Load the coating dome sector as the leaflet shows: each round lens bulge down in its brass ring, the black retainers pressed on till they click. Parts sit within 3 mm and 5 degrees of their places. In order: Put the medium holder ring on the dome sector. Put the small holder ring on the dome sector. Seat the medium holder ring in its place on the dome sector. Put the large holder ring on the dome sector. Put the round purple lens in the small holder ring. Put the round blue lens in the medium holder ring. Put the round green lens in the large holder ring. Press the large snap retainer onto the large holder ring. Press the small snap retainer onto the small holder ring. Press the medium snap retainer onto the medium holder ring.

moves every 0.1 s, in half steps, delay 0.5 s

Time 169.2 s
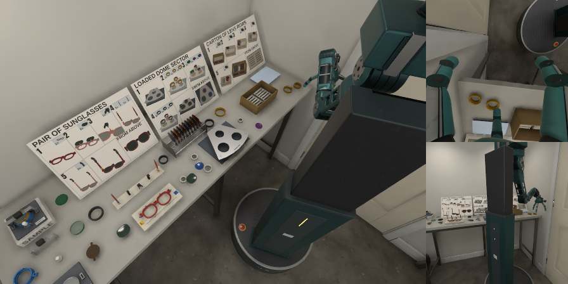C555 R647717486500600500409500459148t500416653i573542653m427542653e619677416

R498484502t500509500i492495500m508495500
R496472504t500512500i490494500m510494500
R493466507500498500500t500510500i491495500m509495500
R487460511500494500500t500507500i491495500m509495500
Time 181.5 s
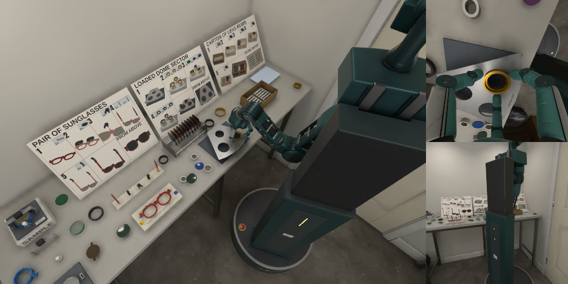C555 R533730421500600500547500412051t500465651i528516651m470517651e591712387

R574492554500540500500i500500499m500500499
R574500552502540500500t500498500i503502500m498501500
R572500548504538500500
R570500549504538500500t500497501i504502501m497501501
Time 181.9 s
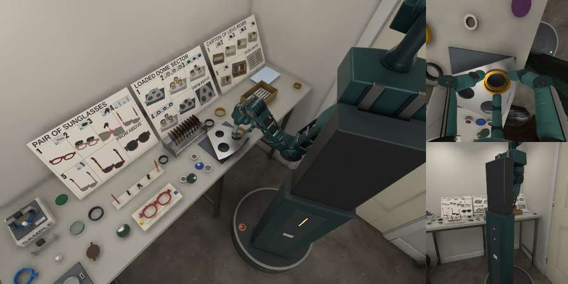C555 R538724425500600500540500408051t500466652i528516651m470517652e589711389

R568500549504538500500m498501501
R566500549504536500500
R564500547504536500500
R562500549502538500500
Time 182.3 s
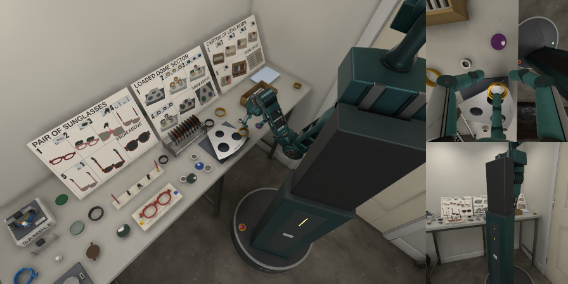C555 R553722436499600501514501401054t500464652i530517651m469518651e593712392

R562500549502538500500
R562500553502538500500
R563500555502538500500
R561500560500540500500
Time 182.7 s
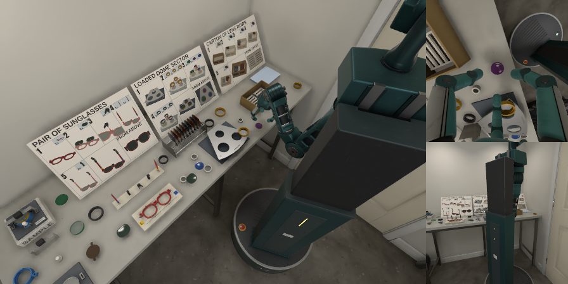C555 R567722446499600503487503401059t500462652i533519652m467519652e597712394

R563500561500540498500
R564500567500540498500
R562500570498538500500
R553500561496532500500
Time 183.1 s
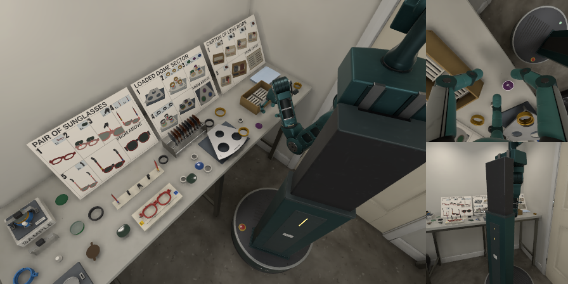C555 R580722456499600504461504408059t500462652i533519652m467519652e599712398

R544498549496526500500
R535498542498522500500
R535500544498522500500
R547500561500526498500
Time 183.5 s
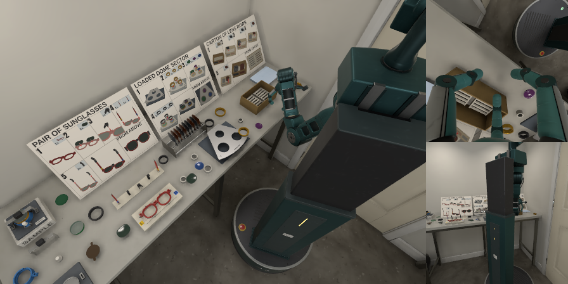C555 R593722470500600503437503423059t500462652i533519652m467519652e600709407

R561500582500532498500
R567500593500534500500
R567500595500532500500
R565498597502528500500
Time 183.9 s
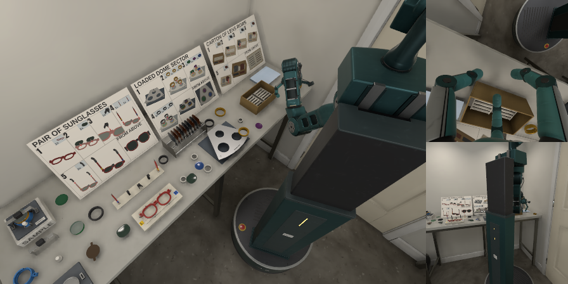C555 R601722480499600500423500436059t500462652i533519652m467519652e602705417

R563498596502526500500
R561506592504524500500
R556514584504520498500
R541530562502514498500
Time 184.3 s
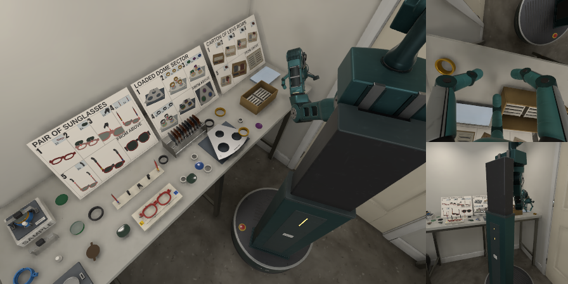C555 R614722497500600499411499455059t500462652i533519652m467519652e605698430

R522540536502510500500
R508534513
hold
hold
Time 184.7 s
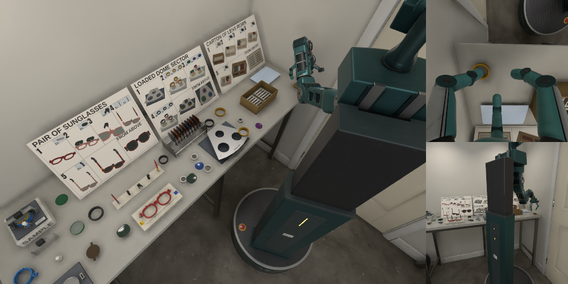C555 R627723516500600499404499472059t500462652i533519652m467519652e611683446

hold
R498518500
R500534498t500502500i498499500m502499500
R500542498t500504499i496497499m505497499
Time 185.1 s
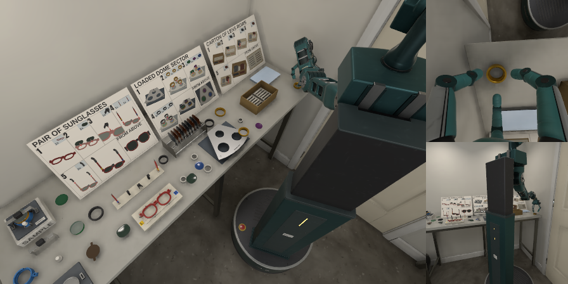C555 R631729522500600500403500478059t500462652i533519652m467519652e613673453

R500536500t500502500i499499500m501499500
R500522500t500505499i495497499m505497499
Rt500500501i501501501m499500501
R500500500
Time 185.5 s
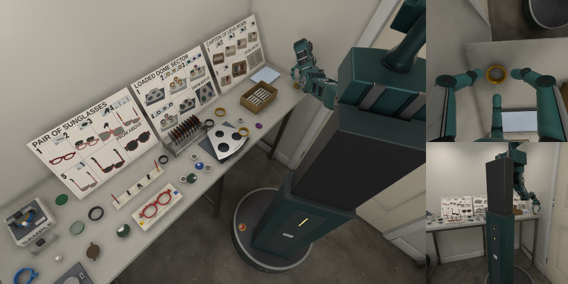C555 R631732522500600500403500477059t500462652i533519652m467519652e613674452

Rt500501501i499500501m501499501
Rt500505500i496498500m504498500
Rt500506500m505497500
Rt500505500i496498500m504497500
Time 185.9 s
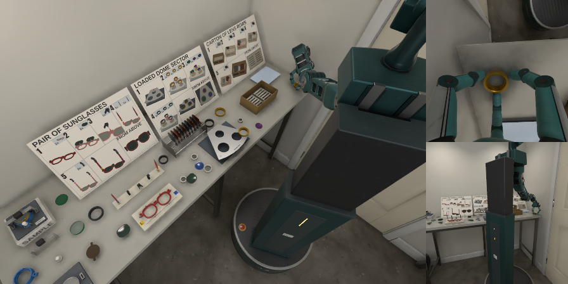C555 R631738522500600500403500477050t500466652i529517651m471517652e613674452

Rt500504499i496498499m504497499
Rt500509496i488493496m512493495
Rt500515494i482489492m519489491
Rt500514494i483490492
Rt500514494i482489491m519489491
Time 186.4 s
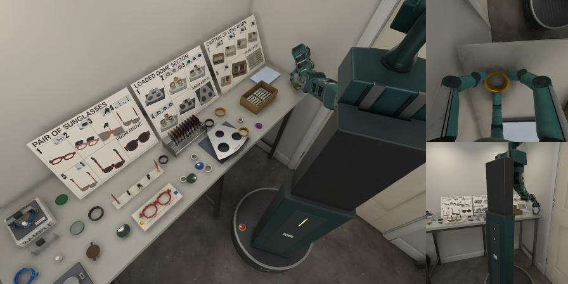C555 R631738522500600500403500477045t500470653i527516652m473516653e613674452

Rt500515494i481489491
Rm520489491
R500496500
R498478498
R493456495
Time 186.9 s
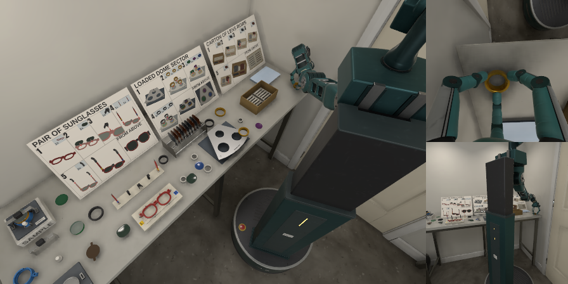C555 R631738522500600500403500477042t500471652i526515652m474515652e613674452

R482434484500496500500
R467422472500492500500
R447428456500488500500
R429444443498484500500
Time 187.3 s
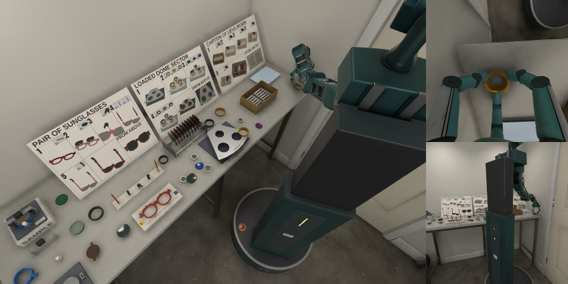C555 R631737522500600500403500477042t500472652i525515652m474515652e613674452

R418466435498480500500
R412480429498478500500
R409492424498474500500
R409498426500472498500
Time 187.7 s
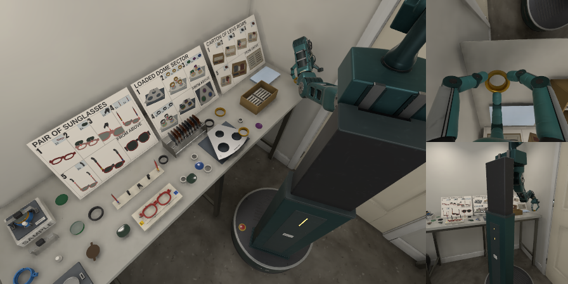C555 R626723518500600501403500474041t500472652i526515652m474515652e612679449

R425500438502474498500
R440500452504478498500
R451500461504480498500
R451502459504478498500
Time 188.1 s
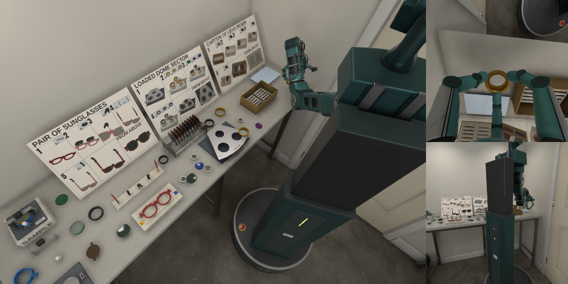C555 R610716505500600501408501461041t500472652i526515652m474515652e604688441

R436502447506472499500
R418500433508466499500
R407500424508462497500
R407500422506460497500t500514495i480490491m521489491
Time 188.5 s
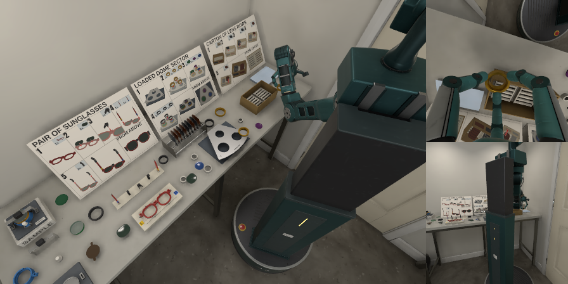C555 R595716493502600504416504445041t500472652i526515652m474515652e597696430

R407500424502460500500
R409500426502462502500i480490491m521489490
R409500426500462502500i480490491m521489490
R409502426498462500500i480490491m521489491
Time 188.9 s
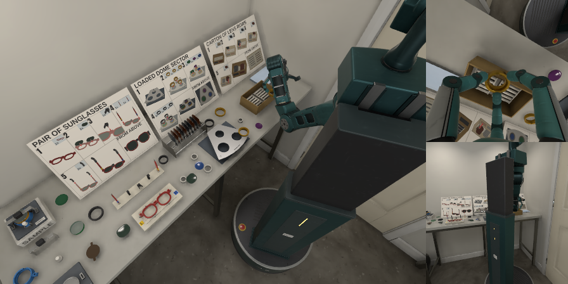C555 R581716481502600509430508429041t500472652i526515652m474515652e592702420

R407500426498462500500i480490491m521489491
R407500426496462500500i480490491m521489491
R407500424496462498500i480490491m521490490
R407500426494464499500t500513495i480490491m521490490
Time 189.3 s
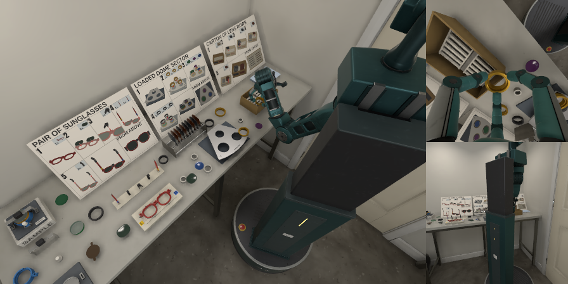C555 R562716466500599513452511413041t500472652i526515652m474515652e587706409

R407502426492466499500i480490491m521490490
R407504428490468497500i480490491m521490491
R409510428489472495500i480490491m521490491
R414520433489476495500i480490491m521490491
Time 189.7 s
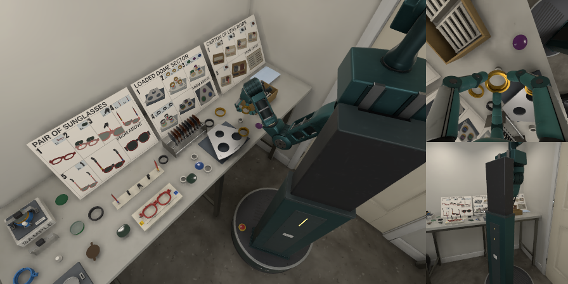C555 R543717450497599511478510403041t500472652i526515652m474515652e582706401

R436532447492482497500i480491491m521490491
R458536466496488498500i479491491m521490491
R482524484498494500500i479491491m521490491
R496508496i479491491m521490491
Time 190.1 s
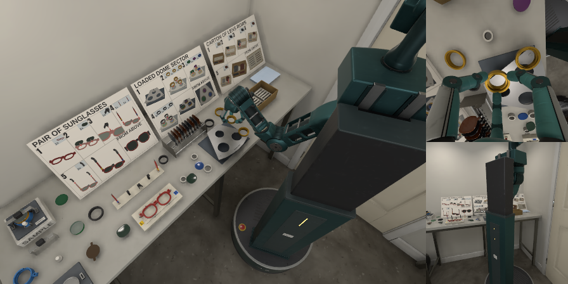C555 R523717435498600505502505400041t500472652i526515652m474515652e573703396

Ri479491490m521490490
R500500502500500502500i479491490m521490490
R500500500i479491490m521490490
Ri479491491m521490491
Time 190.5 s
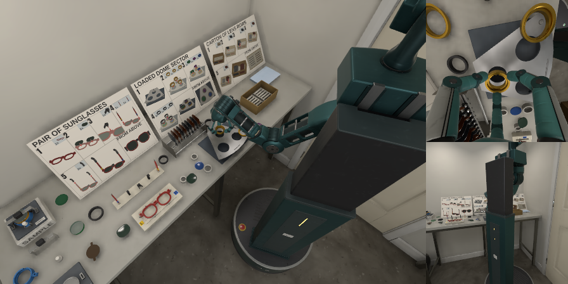C555 R511724425501600500513500401041t500472652i526515652m474515652e567701392

R502506500i479491491m521490491
R504514502i479491491m521490490
R504520502i479491491m521490490
R502520502i479491491m521490490
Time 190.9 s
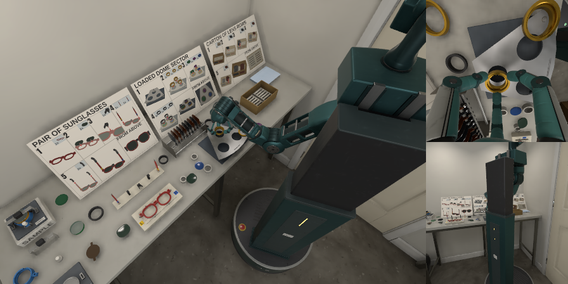C555 R511724425500600500514500401041t500472652i525515652m474515652e568701392

R500518500i479491491m521490491
R500516500t500510497i484493494m516493494
R500510500t500503499i494498498m506497498
Rt500499500i501500500m499500500
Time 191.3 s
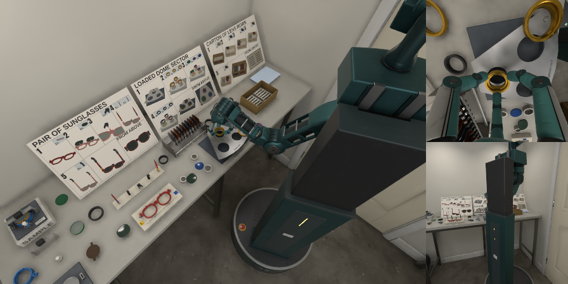C555 R512726425500600500514500401041t500472652i525515652m474515652e568702392

Rt500499500
Rt500498500i501501500m499501500
Rt500498500i502501500m498501500
Rt500496500i504502500m496502500
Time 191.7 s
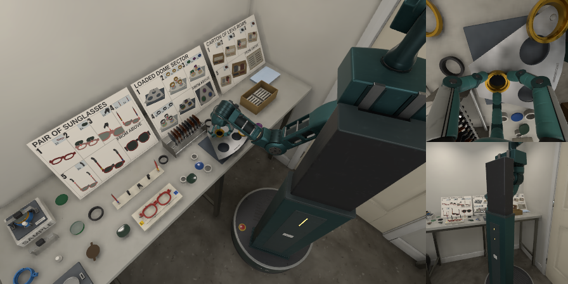C555 R512730425500600500514500401042t500472652i526515652m474515652e570703391

Rt500496500i504502500m496502500
Ri504502500m496502500
Rt500497499m497502500
hold
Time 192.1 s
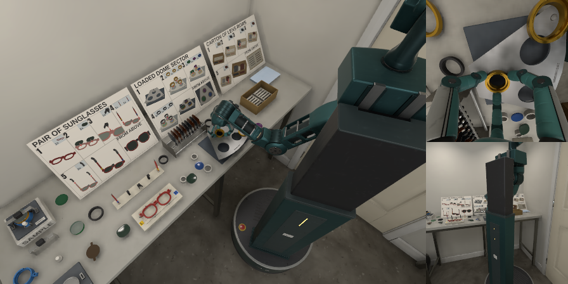C555 R512730425500600500514500401046t500469652i527516652m473516652e570703391

Rt500500499
Rt500502501m498501501
Rt500502501
Ri501501501
hold
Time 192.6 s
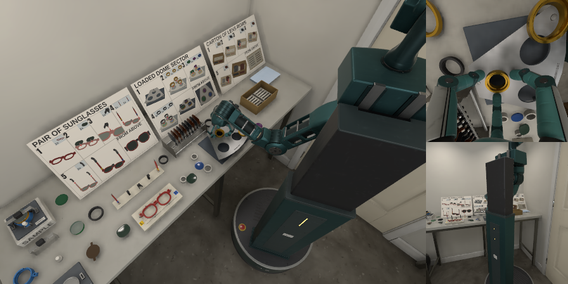C555 R512730425500600500514500401054t500465652i531518651m469518652e570703391

R500490498i499500501
R502476500t500497500i502501501m497502501
R514466500500498500500t500496500i501501500m498501500
R532466502500494500500t500496500i502501500
R561472503500482500500t500496500i503502500m498501500
R583480505500470500500
R595486504500462500500t500498500
R593492504500462500500
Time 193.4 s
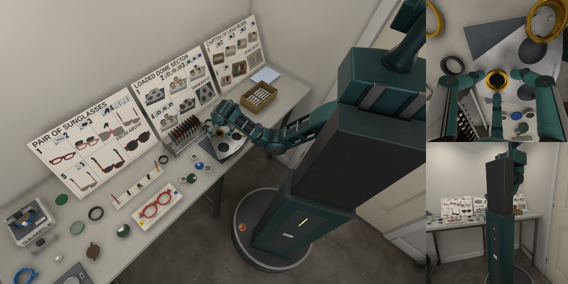C555 R512728425500600500514500401056t500466652i532518652m467519652e570702391

R583496503500470498500
R567500503500480498500
R538500502
hold
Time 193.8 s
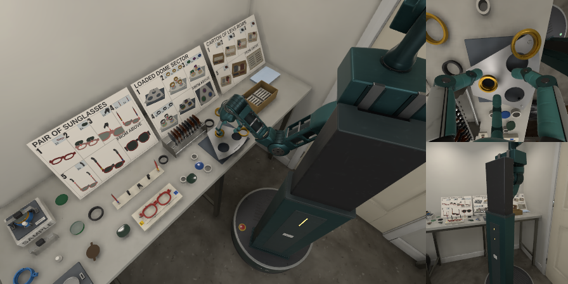C555 R523722425500600500525500403063t500460652i534520652m465520652e576706392

R500500500
hold
R500504500
R498516500
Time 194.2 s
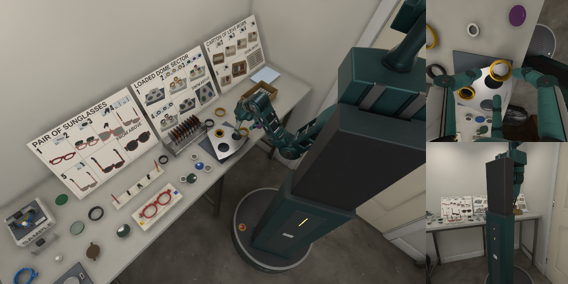C555 R540720426500600500546500411064t500460652i535520652m465520653e589711390

R498532500t500502500i498499500m502499500
R498540500500498500500t500504500i494497499m506497499
R498538500t500501500i499499500m501499500
R500524502
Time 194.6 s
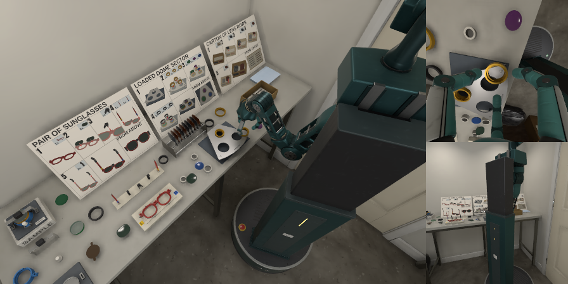C555 R542721426500600500546500411064t500460652i535520652m465520653e590711390

hold
hold
Rt500502500i498499500m503499500
Rt500504500i496498500m504497500
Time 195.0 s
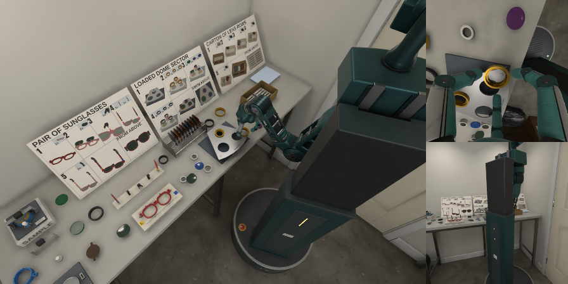C555 R541726426500600500547500412060t500462652i533519652m467519652e593712389

hold
Rt500504500i496498500m504498500
Rt500504500i496498500m503498500
Rt500499500i499500500m501500500
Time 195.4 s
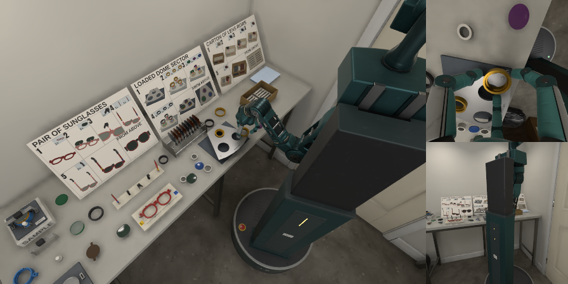C555 R541729426500600500547500412061t500461652i533519652m467519652e595713388

Rt500505498i492495497m508495497
Rt500512496i484491494m516491494
Rt500517495i479488491m520488491
hold
Rt500515495
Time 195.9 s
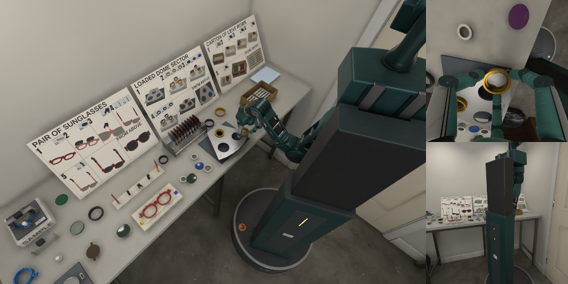C555 R541729426500600500547500412050t500466652i529517652m472516652e596713388

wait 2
R500488500
R498476498
R483476490
R468486481
R459492476
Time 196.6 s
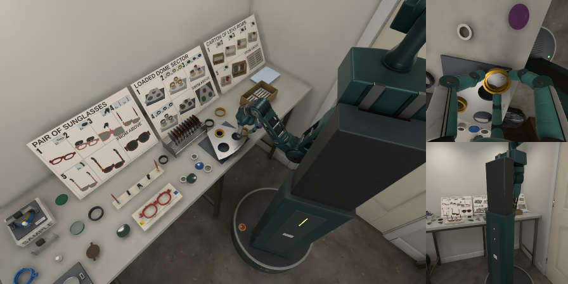C555 R541729426500600500547500412047t500467652i528516652m473515652e596713388

R459492476
R474494485
R489496493
hold
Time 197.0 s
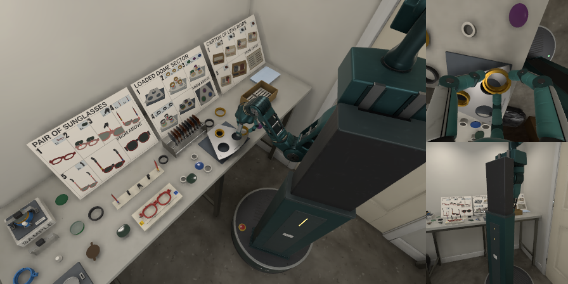C555 R539725425500600500547500412047t500467652i528516652m473515652e593712389

hold
R502508500
R500516500
R502520500
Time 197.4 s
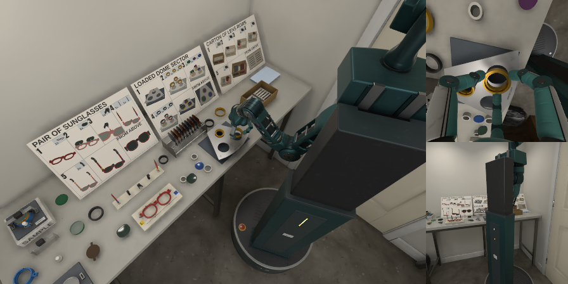C555 R533724421500600500547500412047t500467652i528516652m473515652e587711389

R502518500
R502518500
R500518500t500512496i485491494m514492494
R500512500t500504499i495497499m505497499
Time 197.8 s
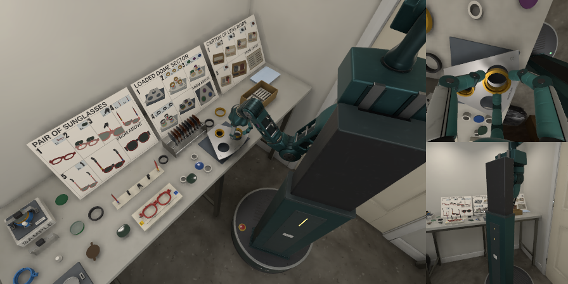C555 R533725421500600500547500412047t500467652i528516652m473515652e587711388

Rt500499500i501500500m499500500
Rt500499500i501501500
Rt500499500i502501500m498501500
Rt500498500i502501500m498501500
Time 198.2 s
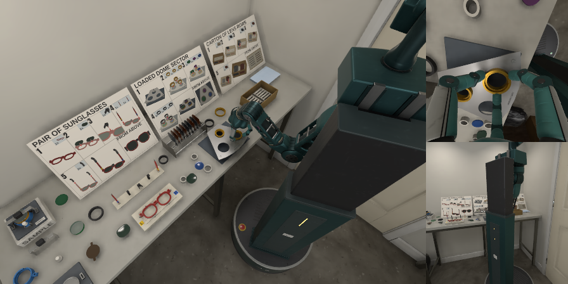C555 R533729421500600500547500412047t500467652i528516652m473515652e590711387

Rt500496500i504502500m496502500
Rt500495500i504502501m496502500
Ri504503501
Rt500497500i504502501m497502501
Ri505503501
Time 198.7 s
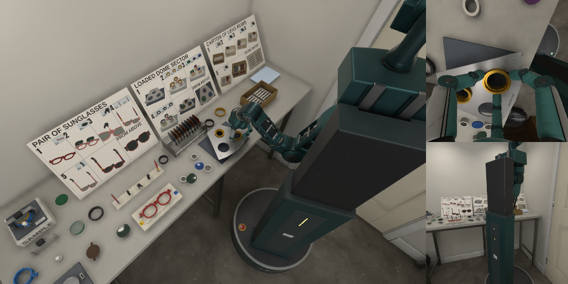C555 R533730421500600500547500412051t500465652i530517652m472516652e590712387

Rt500500499
Rt500502500
hold
hold
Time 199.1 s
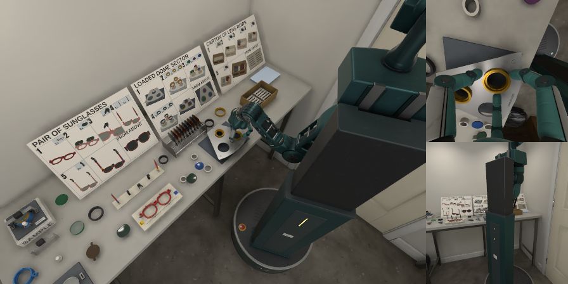C555 R533730421500600500547500412058t500460652i531518651m469518651e591712387

R500490500t500501500
R500476502t500499500i505503502m495503501
R494470515500504500500i502501501
R487474530500508500500t500497501
R478480555500512500500t500497501
R468486576500514500500t500496500i501501499m498501500
R464492591500516500500t500497500
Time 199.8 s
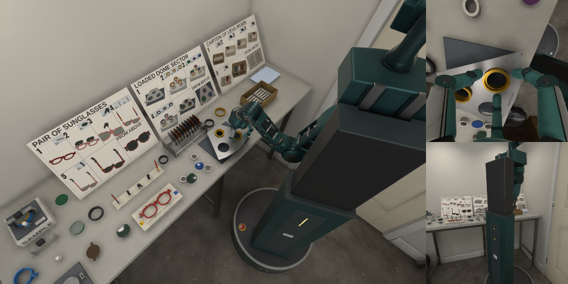C555 R533728421500600500547500412061t500462652i535520652m467519652e590712387

R460496597500518500500
R459500599502518500500
R459502599502516502500
R460510597502514502500
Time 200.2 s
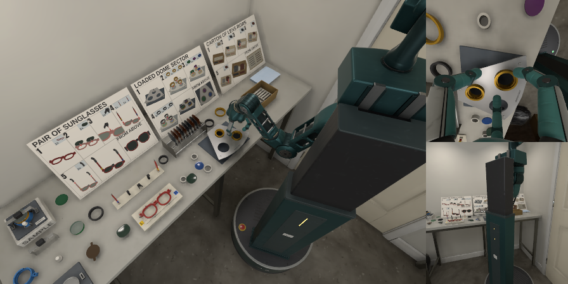C555 R529723429500600500541500409067t500459653i537521653m464521653e584709391

R464518591502512502500
R473528567502508502500
R483532542502504502500
R492524517
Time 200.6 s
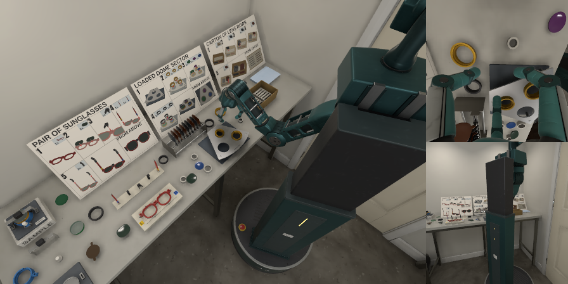C555 R521723449501600499530499405070t500456653i538522652m463522653e574702402

R496510504
hold
R500500500
R500502500
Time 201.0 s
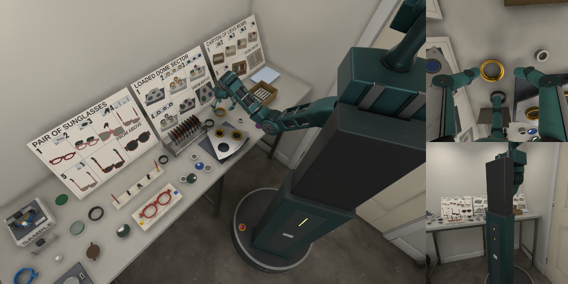C555 R515727465501600499523499403070t500456653i538522652m463522653e568695412

R498516500
R498530498t500502500i498499500m501499500
R498538498t500504499i496497499m505497499
R500538498t500501500i499499500m501499500
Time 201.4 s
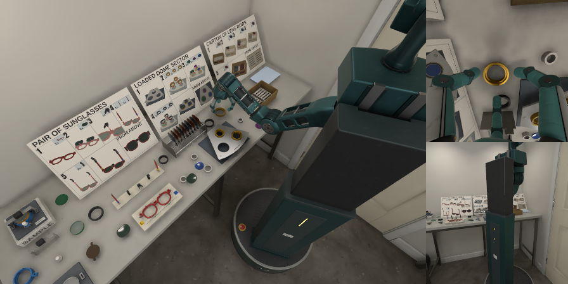C555 R514729467500600500523500403070t500456653i538522652m463522653e568694412

R500524500
R500508500
hold
Rt500503500i498499500m502499500
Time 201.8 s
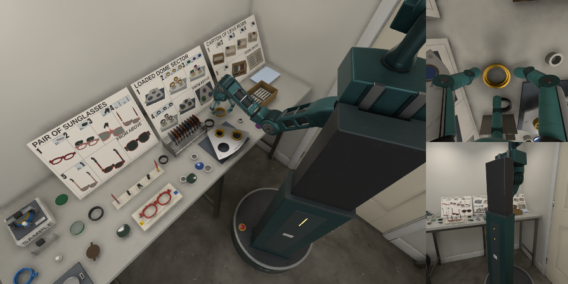C555 R514733467500600500523500403069t500457653i537522652m463521652e568695412

Rt500505500i496498500m504498500
Rt500505500
Rt500505500i496498500m504498500
Rt500504500i496498500m504498500
Rt500503499m504498499
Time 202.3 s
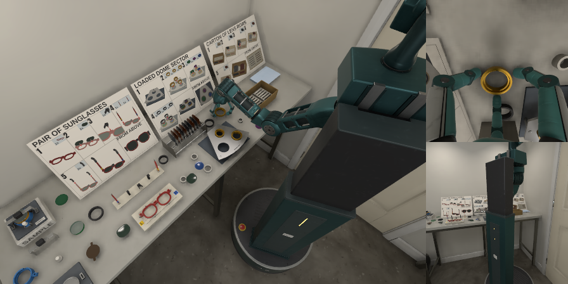C555 R514738467500600500523500403067t500458652i536521652m464521652e569696411

Rt500509497i489494497m512493496
Rt500515495i481489493m519489493
Rt500516495i480488492m521488492
hold
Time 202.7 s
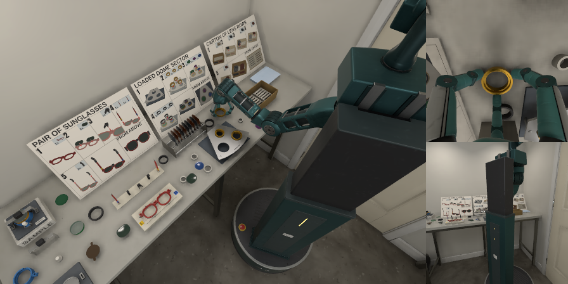C555 R514738467500600500523500403057t500464653i532519652m468519653e569696411

hold
R500482498
R501462494
R502442478500498500500
